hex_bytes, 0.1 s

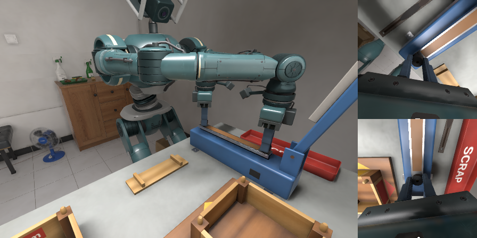R 242 257 394, -1 100 0, 60 0 80, 26. L 93 259 568, 2 100 0, -20 0 -98, 25. Base. Camera 1149, -1 40 91, 100 2 0

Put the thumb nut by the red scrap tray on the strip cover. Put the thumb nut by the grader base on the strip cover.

8017F68017FF7F8AAEE238008008007F7803AB1E0D800800800
